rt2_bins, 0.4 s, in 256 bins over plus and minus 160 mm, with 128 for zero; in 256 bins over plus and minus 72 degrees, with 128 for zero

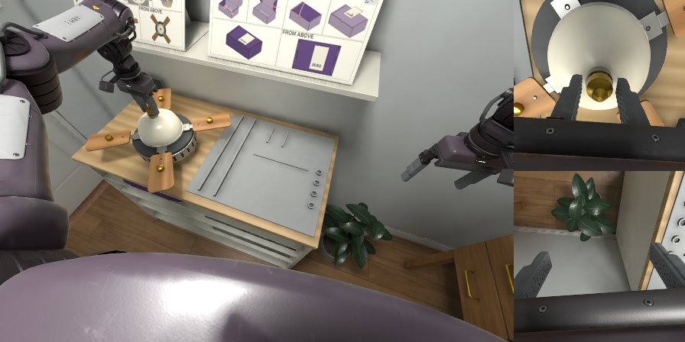R 434 -358 1092, 0 0 -100, 0 100 0, 110. L 601 476 1036, 0 0 -100, 21 98 0, 37. Base. Head 10 57. Camera 126 13 1498, 53 10 -84, 18 -98 0

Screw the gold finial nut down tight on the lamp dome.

0 128 128 128 128 128 128 0 128 128 128 128 128 216 168 128 128 128 128 128
